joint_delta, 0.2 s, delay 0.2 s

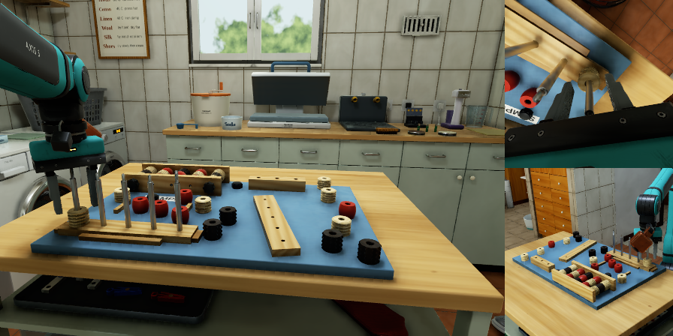R joints -18 -12 112 0 80 -24, 504 144 956, 0 0 -100, -67 74 0, 50. Camera -37 -218 1180, 96 6 -26, 6 -100 0

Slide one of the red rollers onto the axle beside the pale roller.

R501498477500526499501
